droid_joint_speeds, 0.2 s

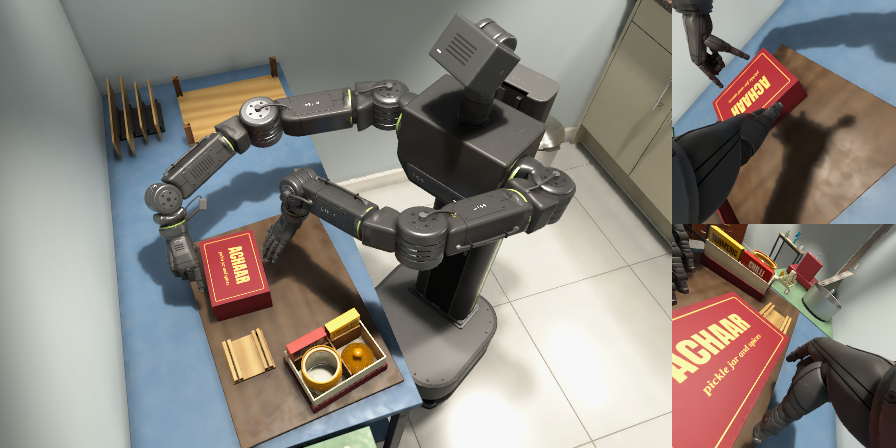R joints 85 45 -94 49 127 -67 -65, 624 -322 92, -6 3 -100, 49 87 0, 61, tips 13 -11 103, 13 89 104, 5 37 63, -8 34 56, -18 32 50. L joints 98 -16 -101 74 90 -74 62, 402 -208 114, -37 20 -91, -79 44 42, 25, tips 47 -87 63, 22 -121 81, 4 -129 85, -15 -121 82, -34 -103 72. Torso joints 709. Base. Camera 896 378 1163, -45 -41 -79, -68 73 0

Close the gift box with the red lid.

[-0.14, 0.04, 0.00, 0.09, 0.01, 0.15, -0.05, 0.24, 0.000, 0.000, 0.000, 0.000, 0.000, 0.000, 0.000, 0.000, 0.000, 0.000, 0.000, 0.000, 0.000, 0.000, 0.000, -0.36, -0.01, 0.13, -0.12, -0.38, -0.12, -0.05, 0.69, 0.000, 0.000, 0.000, 0.000, 0.000, 0.000, 0.000, 0.000, 0.000, 0.000, 0.000, 0.000, 0.000, 0.000, 0.000, 0.013, 0.000, 0.000, 0.00]
